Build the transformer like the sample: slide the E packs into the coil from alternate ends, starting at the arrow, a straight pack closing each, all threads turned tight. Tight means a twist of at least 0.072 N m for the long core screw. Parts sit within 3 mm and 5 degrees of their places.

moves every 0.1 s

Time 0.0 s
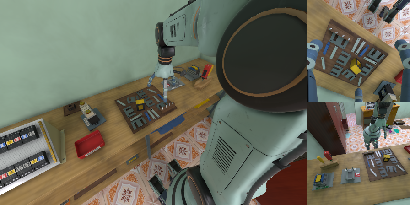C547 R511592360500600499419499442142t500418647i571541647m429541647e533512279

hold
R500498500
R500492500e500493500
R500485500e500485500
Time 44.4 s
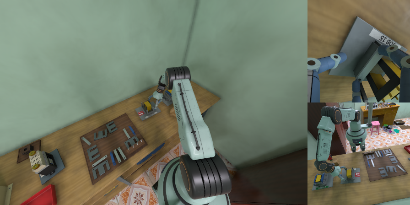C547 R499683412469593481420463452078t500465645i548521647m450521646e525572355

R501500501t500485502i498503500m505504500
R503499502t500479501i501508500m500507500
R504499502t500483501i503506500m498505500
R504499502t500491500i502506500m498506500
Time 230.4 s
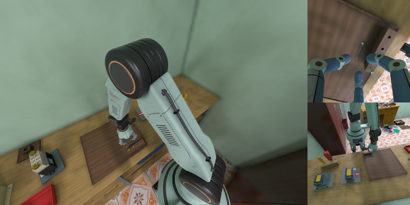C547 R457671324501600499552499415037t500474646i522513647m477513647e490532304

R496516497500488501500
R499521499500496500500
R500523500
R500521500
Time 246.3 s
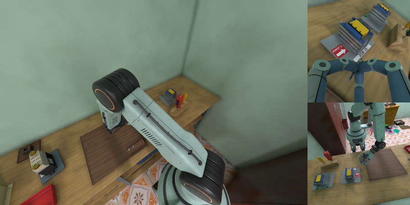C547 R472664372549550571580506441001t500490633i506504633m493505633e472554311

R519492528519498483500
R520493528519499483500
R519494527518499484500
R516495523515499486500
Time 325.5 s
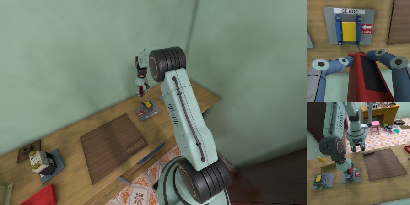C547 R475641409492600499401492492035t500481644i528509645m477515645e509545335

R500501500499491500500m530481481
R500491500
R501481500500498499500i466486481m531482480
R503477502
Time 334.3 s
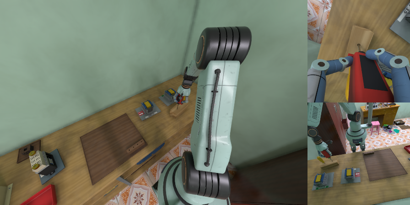C547 R551650393496600507447492584035t500481644i529506645m479518645e542530326

R499516500
R500517500
R500517499
R500513499
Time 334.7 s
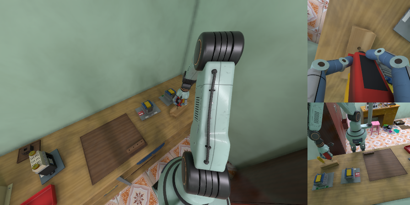C547 R551657393496600507447492584035t500481644i529506645m479518645e542533330

R500509499
R500505499
hold
R500500500
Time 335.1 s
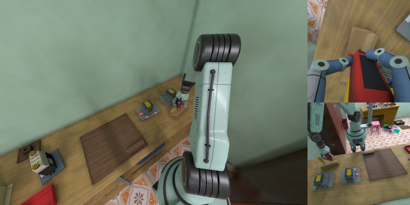C547 R551660393496600507447492584035t500481644i529506645m479518645e543534331

hold
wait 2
R500500499t500510495i482492493m517491492
Rt500499500i499500500m501500500
R500500500t500498500i502501500m498501500
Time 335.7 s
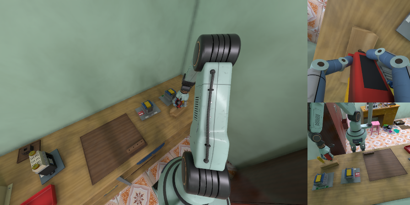C547 R551660393496600507447492584038t500479644i531507645m478518646e543535331

Rt500496500i503502500m497502500
Rt500486501i507507500m491504500
Rt500482502i510511501m486505501
Ri506512501m490501501
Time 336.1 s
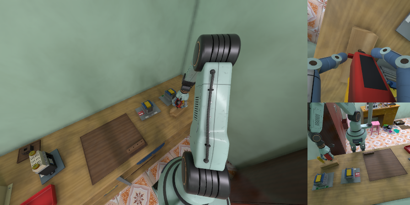C547 R551660393496600506447492584062t500464646i539515646m467522646e543535331

Ri502508501
hold
Ri499502500m500499500
Rt500499501
hold
Rt500499500
R500499500
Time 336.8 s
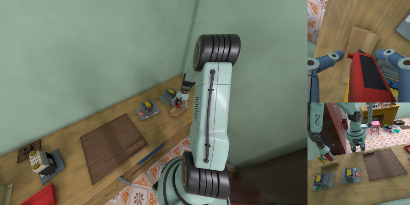C547 R551660393495600506447492584068t500459647i538522647m465521647e543535331

R500492500
R500481500
R500467500i497499500
R500454500
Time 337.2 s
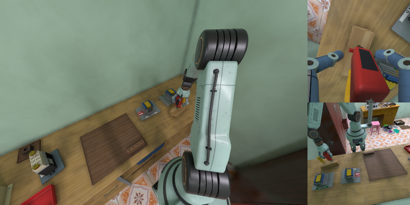C547 R551650393495600507447492584068t500459646i537521647m465521647e542531327

R500448500
R500449500
R500461500
R500476500
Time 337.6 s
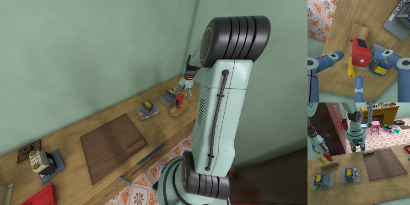C547 R551631393495600507447492584067t500459646i536521647m465521647e541524317

R500489500
hold
hold
R500500500
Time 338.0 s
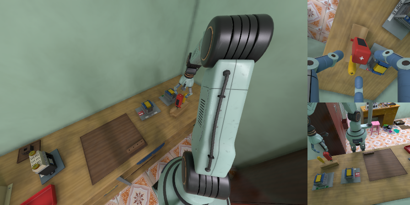C547 R551629393495600506447492584067t500459646i536521647m465521647e541523316

hold
hold
hold
hold
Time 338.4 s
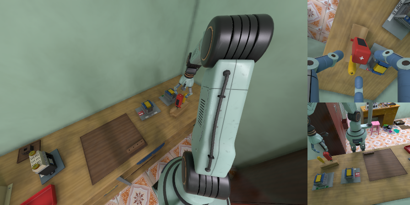C547 R551629393495600506447492584067t500459646i536521647m465521647e541523316

hold
hold
hold
hold
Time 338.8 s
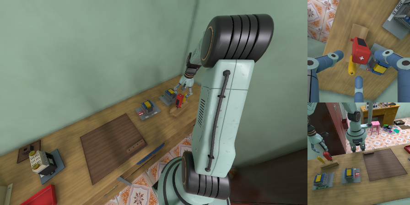C547 R551629393495600506447492584067t500459646i536521647m465521647e541523316

done
